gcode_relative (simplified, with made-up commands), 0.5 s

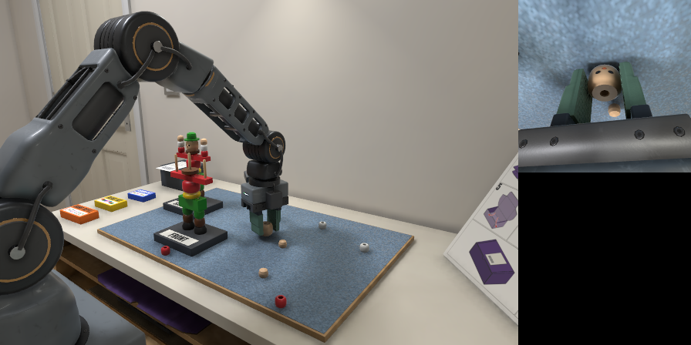R 553 -32 39, 0 0 -100, 94 -33 0, 33. Base. Camera -64 -521 382, 75 61 -26, 63 -78 -2

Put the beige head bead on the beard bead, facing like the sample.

G91 G1 X-14.7 Y18.4 Z89.4 A-0.4 B-0.1 C19.2 S29.2
